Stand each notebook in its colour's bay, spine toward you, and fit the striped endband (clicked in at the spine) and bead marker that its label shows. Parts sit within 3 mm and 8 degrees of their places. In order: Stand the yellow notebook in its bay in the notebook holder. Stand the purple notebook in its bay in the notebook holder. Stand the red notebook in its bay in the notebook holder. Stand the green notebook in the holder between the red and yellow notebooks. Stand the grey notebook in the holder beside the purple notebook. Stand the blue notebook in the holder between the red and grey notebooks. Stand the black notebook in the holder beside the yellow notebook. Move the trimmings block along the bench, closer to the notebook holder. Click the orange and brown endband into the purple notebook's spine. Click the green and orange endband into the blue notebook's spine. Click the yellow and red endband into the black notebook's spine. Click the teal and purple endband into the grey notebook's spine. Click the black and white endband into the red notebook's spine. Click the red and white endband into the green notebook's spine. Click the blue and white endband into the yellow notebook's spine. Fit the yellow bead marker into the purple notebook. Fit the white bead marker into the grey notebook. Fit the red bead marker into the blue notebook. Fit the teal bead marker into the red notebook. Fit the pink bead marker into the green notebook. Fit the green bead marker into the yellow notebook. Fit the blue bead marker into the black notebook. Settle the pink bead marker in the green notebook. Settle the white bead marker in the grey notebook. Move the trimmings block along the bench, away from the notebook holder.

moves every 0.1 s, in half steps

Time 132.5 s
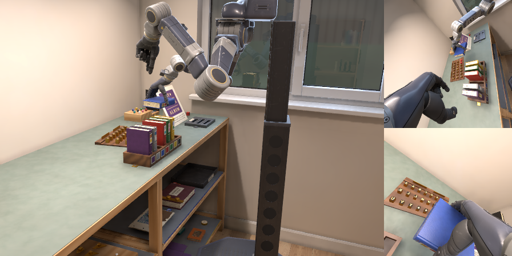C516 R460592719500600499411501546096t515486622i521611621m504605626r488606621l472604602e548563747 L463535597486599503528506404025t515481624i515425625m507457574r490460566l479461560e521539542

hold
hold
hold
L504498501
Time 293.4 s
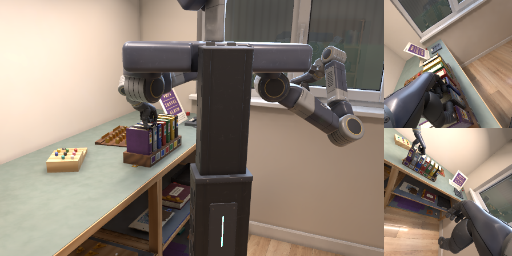C516 R613568616498599514428489569050t515514624i521579625m504579625r487580622l473582609e635578544 L461601627514599497464502407014t517474606i517432607m506457574r490460566l479461560e512531593

hold
hold
L499500498i500500501
hold
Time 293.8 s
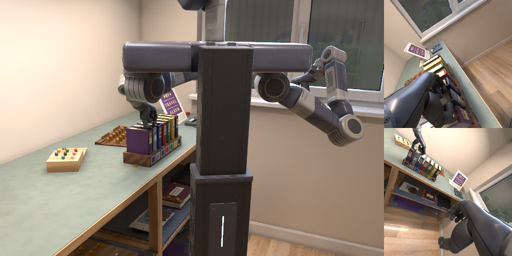C516 R613568616498599514428489569050t515514624i521579625m504579625r487580622l473582609e635578544 L461601627514599497464502407014t517474606i517432607m506457574r490460566l479461560e512531593

hold
hold
hold
hold
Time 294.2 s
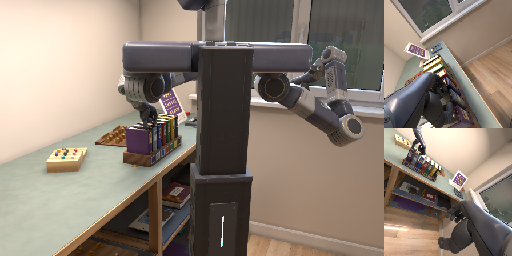C516 R613568616498599514428489569050t515514624i521579625m504579625r487580622l473582609e635578544 L461601627514599497464502407014t517474606i517432608m506457574r490460566l479461560e512531593

hold
hold
L502500503
L506500508
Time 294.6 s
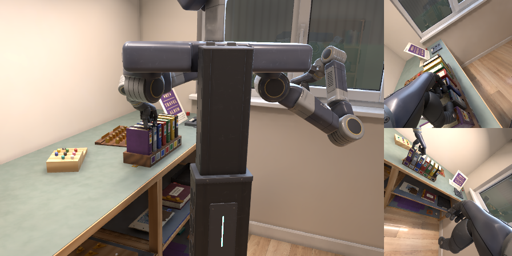C516 R613568616498599514428489569050t515514624i521579625m504579625r487580622l473582609e635578544 L462601628514599497464502407014t517474606i517432608m506457574r490460566l479461560e512531592

L508500504
L509500499
L504500495
L499500491
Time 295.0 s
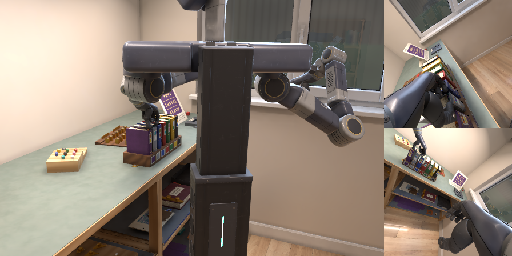C516 R613568616498599514428489569050t515514624i521579625m504579625r487580622l473582609e635578544 L463601628514599497464502407014t517474606i517432608m506457574r490460566l479461560e514531591

L496500491
L496500491
L495500494
hold
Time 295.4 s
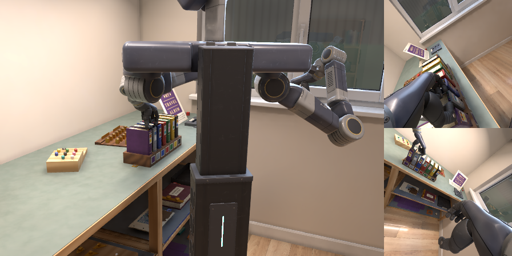C516 R613568616498599514428489569050t515514624i521579625m504579625r487580622l473582609e635578544 L463601627514599497464502407014t517474606i517432608m506457574r490460566l479461560e514531591

L500498500
L501496504
hold
hold
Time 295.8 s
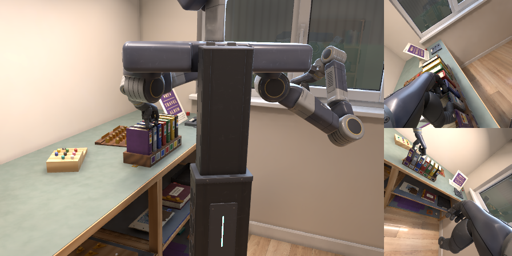C516 R613568616498599514428489569050t515514624i521579625m504579625r487580622l473582609e635578544 L463601628514599497464502407014t517474606i517432608m506457574r490460566l479461560e514531591

hold
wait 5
L499498498505504516500
L499496498508506529500t500496500i500505500e540508463
L500496497507504520500t500495500
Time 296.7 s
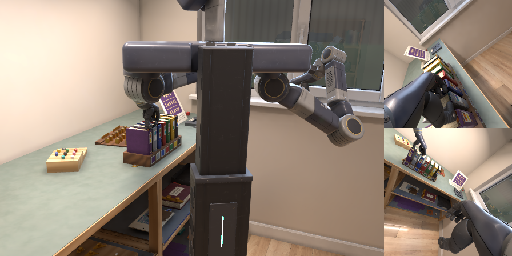C516 R613568616498599514428489569050t515514624i521579625m504579625r487580622l473582609e635578544 L463601628502600500462501408012t517472606i517434608m506457574r490460566l479461560e518532587

L496496498i501506500
L494500499i501506500
L494502499500500500500i501506500
L498508497t500499500i500506500
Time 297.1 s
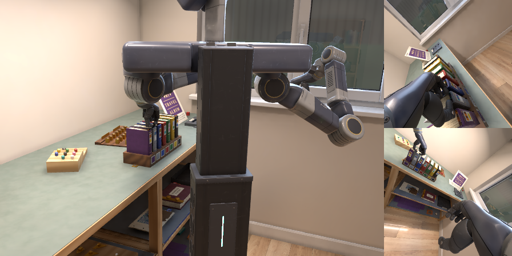C516 R613568616498599514428489569050t515514624i521579625m504579625r487580622l473582609e635578544 L462601628500600501461501408004t517469606i518441608m506457574r490460566l479461560e519533587

L500512497t500497500i500506500
L499516496t500496500i500505500
L499520496t500496500i500504500
L498520497i500504501
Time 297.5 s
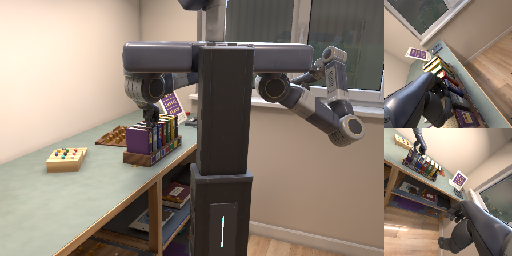C516 R613568616498599514428489569050t515514624i521579625m504579625r487580622l473582609e635578544 L463602629500600502462502408000t517464605i519447606m506457574r490460566l479461560e519534587

Lt500497501
Lt501497502
hold
L495514494t500504502i498489503
L486504495498492501500t500513502i497480502
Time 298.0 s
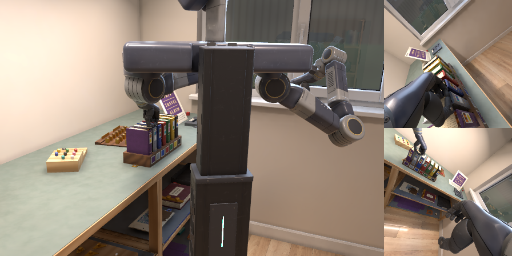C516 R613568616498599514428489569050t515514624i521579625m504579625r487580622l473582609e635578544 L463602628501600502461502408000t517461605i519448606m506457574r490460566l479461560e519534587

L476492498498482501500t501516503i497477502
L454490504500472500500t501516503i498480501e490488510
L434492508500466500500t500504500i499494500e475492523
L425496510500464500500t499498499i500504500e467500529
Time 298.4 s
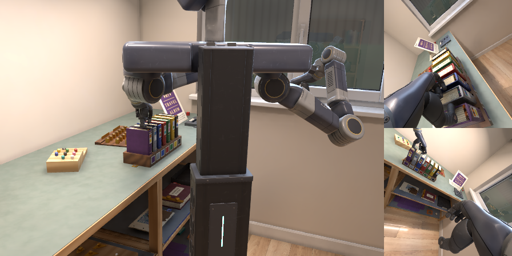C516 R613568616498599514428489569050t515514624i521579625m504579625r487580622l473582609e635578544 L454600630500600501480501402022t518478608i517425607m506457574r490460566l479461560e516532589

L424500511500464500500i500507500e468504528
L424500511500462500500t500497499i501506500e469504525
L425498510500462500500e468502524
L425498510501462502500i500501500e467502522
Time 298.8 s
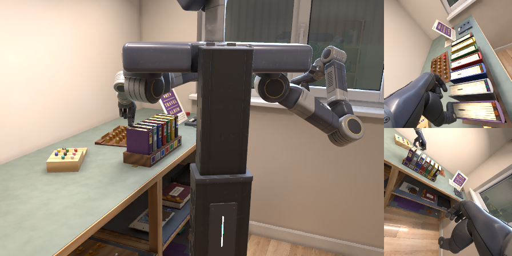C516 R613568616498599514428489569050t515514624i521579625m504579625r487580622l473582609e635578544 L437600632501600500508500400014t517474606i517432608m506457574r490460566l479461560e508533596

L425500510501462502500e470504520
L425500510500462500500e465506520
L424498511500464500500e465506520
L422498512501464502500e463504520
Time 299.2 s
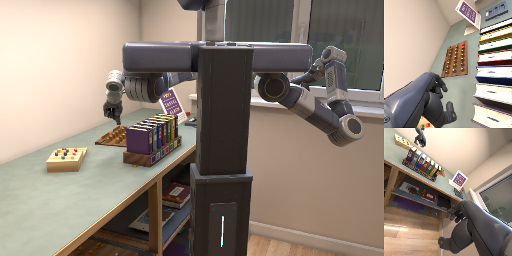C516 R613568616498599514428489569050t515514624i521579625m504579625r487580622l473582609e635578544 L421600635501600500536500407014t517473606i517432608m506457574r490460566l479461560e500534600

L422500512501462502500e461508518
L423500509500462500500e463508517
L423500509501462502500e462508516
L424498511501462502500e459510515
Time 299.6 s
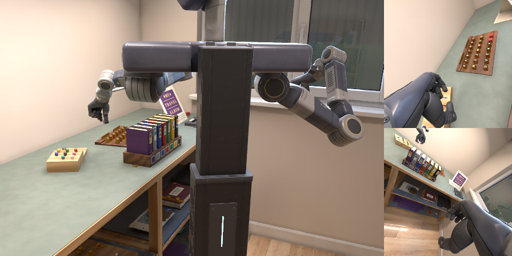C516 R613568616498599514428489569050t515514624i521579625m504579625r487580622l473582609e635578544 L404600638500600501561500421014t517473606i517432608m506457574r490460566l479461560e491535604

L424500511500464500500e456512515
L424500511500464500500e455512513
L425500510500462500500e454518511
L425500510501462502500e453522510
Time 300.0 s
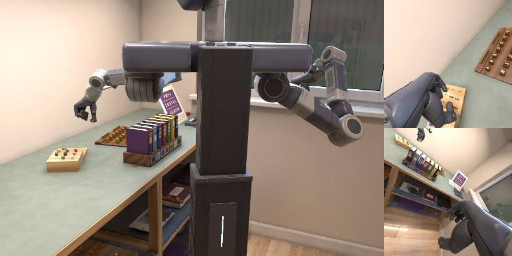C516 R613568616498599514428489569050t515514624i521579625m504579625r487580622l473582609e635578544 L387600641501600500581500441014t517473606i517432608m506457574r490460566l479461560e481537607

L427504509501462502500e451528508
L430510509500462500500e449534505
L433516510500462500500e445536503
L435526510501462502500
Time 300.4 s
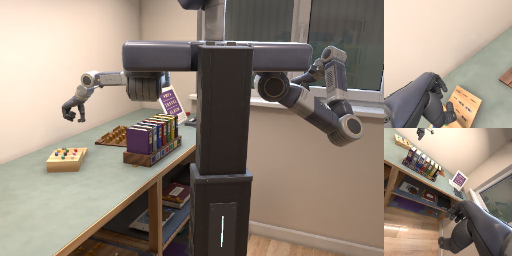C516 R613568616498599514428489569050t515514624i521579625m504579625r487580622l473582609e635578544 L372602643500600500594500466014t517473606i517432608m506457574r490460566l479461560e469544609

L440538509501462502500
L449552508503462500500
L455568506503462500500
L466582505501464502500
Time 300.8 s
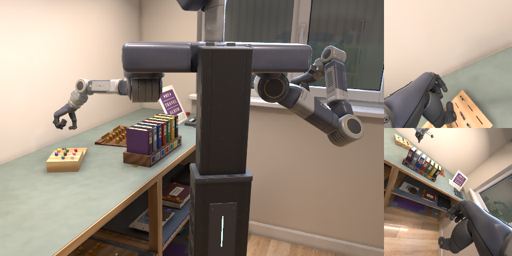C516 R613568616498599514428489569050t515514624i521579625m504579625r487580622l473582609e635578544 L360614646500600500600500494014t517473606i517432608m506457574r490460566l479461560e456556607

L478592501500470500500e442550475
L492580499502478499500e456536477
L497554500503486500500e470526482
L500526500503492500500e483514490
